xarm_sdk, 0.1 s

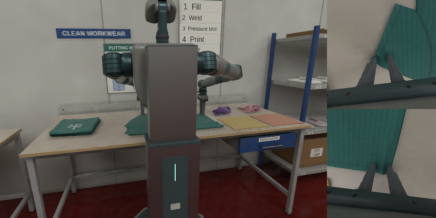R 641 -466 814, 0 0 -100, 100 0 0, 32. L 777 45 814, 0 0 -100, -100 -1 0, 31. Base. Camera -951 202 1285, 95 -19 -24, -20 -98 -2
right.set_servo_cartesian([641.2, -465.8, 814.4, -179.8, 0.0, 90.2])
right.set_gripper_position(215)
left.set_servo_cartesian([776.6, 44.9, 814.4, 180.0, 0.0, -89.5])
left.set_gripper_position(203)
base.move(0.0, 0.0, 0.0)

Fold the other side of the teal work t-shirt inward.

right.set_servo_cartesian([638.8, -465.6, 810.8, -179.9, -0.1, 90.3])
right.set_gripper_position(186)
left.set_servo_cartesian([773.7, 44.9, 811.0, 179.9, 0.0, -89.6])
left.set_gripper_position(174)
base.move(-0.1, 0.0, 0.0)
